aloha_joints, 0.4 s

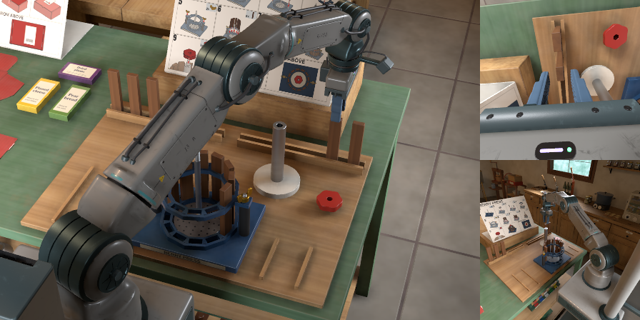R joints 18 60 -6 46 6 74 -113, 712 -246 169, 1 0 -100, -100 0 -1, 32. Torso joints 545. Base. Camera -614 -482 1186, 71 25 -66, 33 -94 1
[0.319, 1.052, -0.113, 0.799, 0.107, 1.291, -1.979, 0.29, 0.545, 0.000, 0.000, 0.000]

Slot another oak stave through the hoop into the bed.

[0.315, 1.075, -0.142, 0.849, 0.142, 1.213, -2.015, 0.29, 0.545, 0.000, 0.000, 0.000]
